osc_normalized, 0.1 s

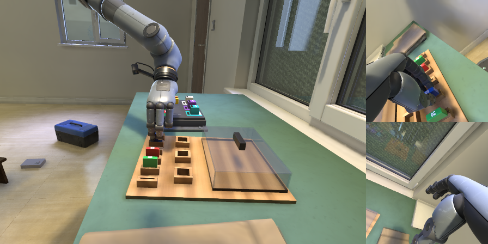R 505 21 1368, 0 0 -100, 100 0 0, 96, tips 17 -13 122, 29 106 124, 6 107 125, -18 107 121. L 352 242 831, 1 -9 -100, -16 98 -9, 7, tips 16 -35 124, 25 -58 125, 6 -59 125, -13 -40 67. Camera 476 -239 1054, -11 93 -36, 99 13 5

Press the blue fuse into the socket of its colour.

[0.000, 0.000, 0.000, 0.000, 0.000, 0.000, -1.00, 0.000, 0.000, 0.000, 0.000, 0.000, 0.000, 0.000, 0.000, 0.000, 0.000, 0.000, 0.000, 0.000, 0.000, 0.000, 0.000, 0.000, 0.000, 1.00, 0.018, -0.128, -0.068, -0.007, 0.064, -0.035, 0.000, 0.057, -0.029, 0.001, 0.000, -0.015]
